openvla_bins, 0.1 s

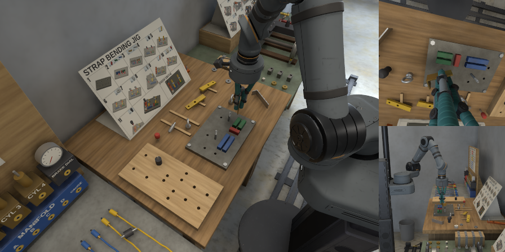R 178 -77 874, 2 63 77, 34 73 -60, 7. Base. Camera 741, -2 -63 -77

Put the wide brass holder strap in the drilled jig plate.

129 132 125 129 141 145 0 128 128 128
